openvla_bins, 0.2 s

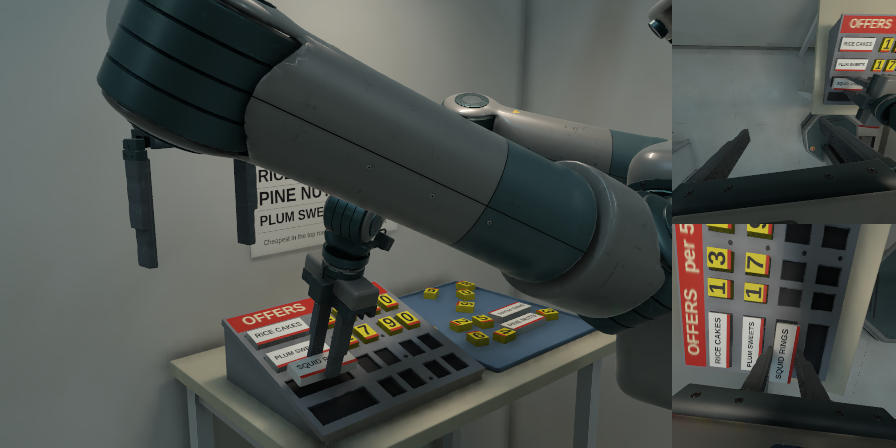R -19 215 1020, -17 89 43, 57 44 -69, 39. L -160 24 759, 2 98 20, 68 -16 72, 128. Base. Camera 510, -2 -98 -20

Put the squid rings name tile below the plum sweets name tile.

128 130 129 128 128 128 66 128 128 128 128 128 128 255 128 128 128
